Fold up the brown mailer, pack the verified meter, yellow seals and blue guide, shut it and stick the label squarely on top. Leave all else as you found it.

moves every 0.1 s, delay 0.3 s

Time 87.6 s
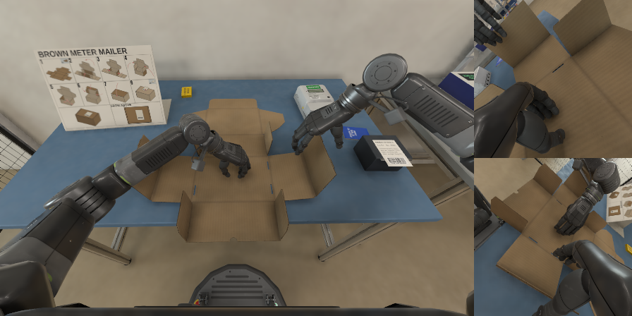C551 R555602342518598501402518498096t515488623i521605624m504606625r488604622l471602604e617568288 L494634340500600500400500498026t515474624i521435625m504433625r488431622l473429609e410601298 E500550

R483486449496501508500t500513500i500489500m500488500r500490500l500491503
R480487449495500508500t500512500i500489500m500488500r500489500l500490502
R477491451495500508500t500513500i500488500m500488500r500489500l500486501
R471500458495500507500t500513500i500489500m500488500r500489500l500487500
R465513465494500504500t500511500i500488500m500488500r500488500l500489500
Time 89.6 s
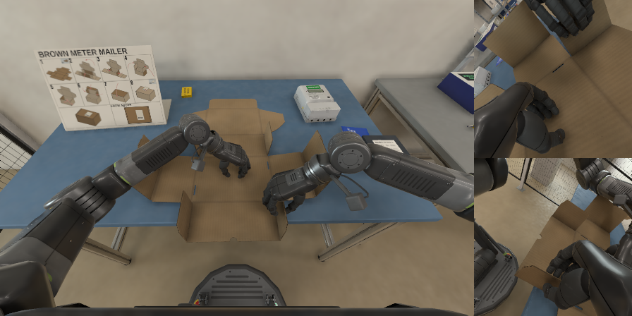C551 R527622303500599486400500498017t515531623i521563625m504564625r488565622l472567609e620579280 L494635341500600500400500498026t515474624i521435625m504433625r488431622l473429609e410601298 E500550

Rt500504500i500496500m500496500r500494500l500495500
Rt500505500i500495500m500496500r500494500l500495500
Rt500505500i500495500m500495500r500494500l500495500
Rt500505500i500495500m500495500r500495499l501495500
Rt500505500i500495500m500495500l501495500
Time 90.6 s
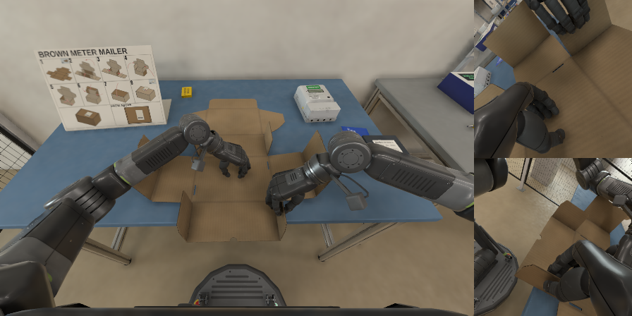C551 R527621303500599486400500498001t515537625i521553626m504553625r488553622l473553609e619579280 L494635341500600500400500498026t515474624i521435625m504433625r488431622l473429609e410601298 E500550

R499491532496501500500t500516494l501498499
R499494533496501500500r501496498
R499498534497501499500t499515494r501495498
R499503534497500500500e485499517
R499507533497500500500
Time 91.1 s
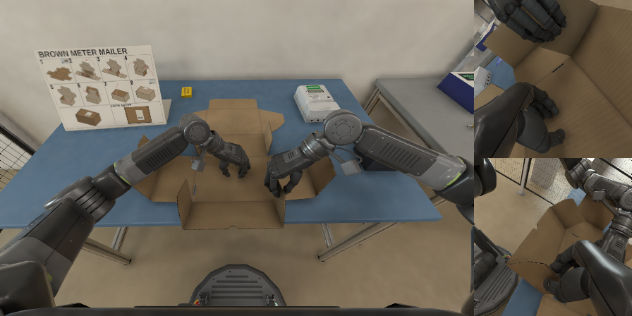C551 R526616315500598479400500498000t517540624i521553625m504553625r487553622l473551609e615579287 L494635341500600501400500498026t515474624i521435625m504433625r488431622l473429609e410601298 E500550

R499511531497500500500
R499515529497501499500
R499516526497501499500
R500512517t498515494
hold
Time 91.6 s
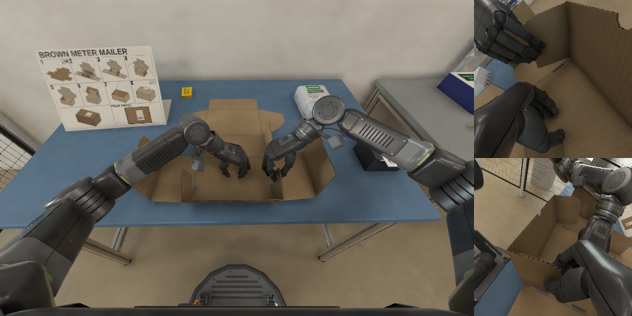C551 R526619329500596473400499497000t517539624i521552625m504553625r487552622l473551609e607580295 L494635341500600501400500498026t515474624i521435625m504433625r488431622l473429609e410601298 E500550

Rt497514494m501496497r500499500
hold
R500501502500500500500t497513495
Rt499506498i500496499m500498499
Rt501500500i500501500m499500501r500500499
Rt500499500m499501501r500501500l500501500
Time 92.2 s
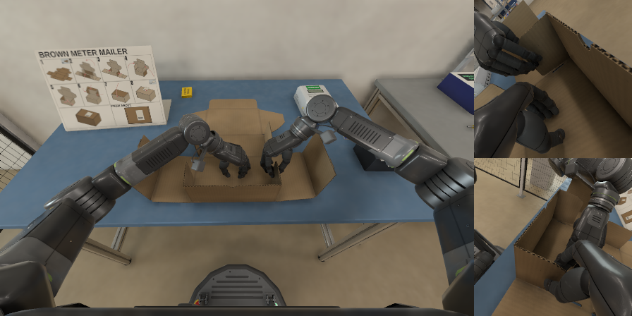C551 R526622334501596471400500498000t516540624i521553625m504554624r488549621l473551609e603582298 L494635341500600500400500498026t515474624i521435625m504432625r488431622l473429609e410601298 E500550

Rt500498500i500502500m500502500r500503500l500502500
Rt499498500i500502500m500503500r500504500l500503500
Rt500497500i500503500m500504500r500504500l500504500
Rt499491500i500509500m500510500r500514500l499512500
Rt499486500i500515500m500514500r500519501l499519501
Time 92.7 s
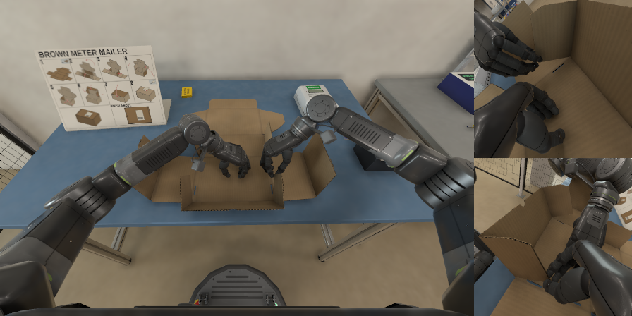C551 R526622334501596471400500498002t517538624i521555625m504555625r488551621l473552609e603582297 L494635341500600500400500498026t515474624i521435625m504432625r488431622l473429609e410601298 E500550

hold
Rl500510500
Rl500504500
hold
R499499508504500500500l500501500
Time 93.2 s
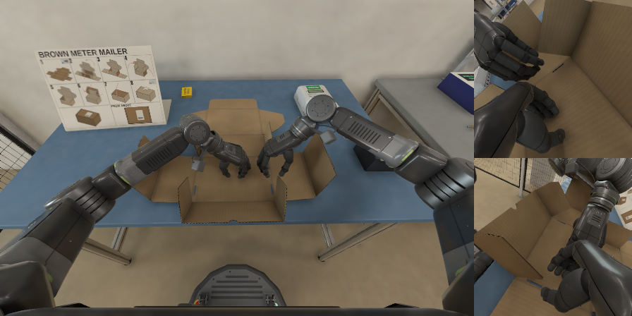C551 R526623334501596471400500498031t515524624i521570625m504570625r488571622l472571610e603582297 L494635341500600500400500498026t515474624i521435625m504432625r488431622l473429609e410601298 E500550

R499498519511500500500
R499497528517500500500
R499497530519500500500
R499497531519500501500
R499498533519500501500
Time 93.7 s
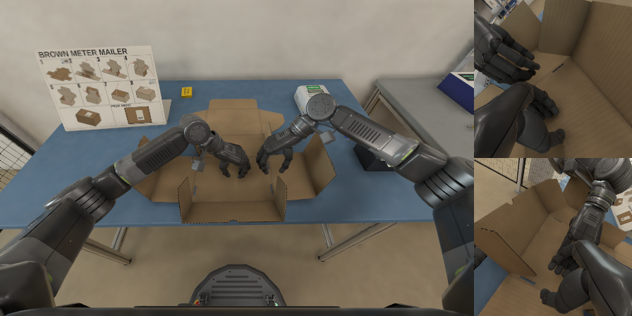C551 R526622339500598479400500498034t515522624i521571625m504571625r488572622l472574609e603581298 L494635341500600500400500498026t515474624i521435625m504433625r488431622l473429609e410601298 E500550

R500499536518500500500
R500499539516500500500e494497507
R500500540514500500500
R499501540512500500500
R499501539510500500500
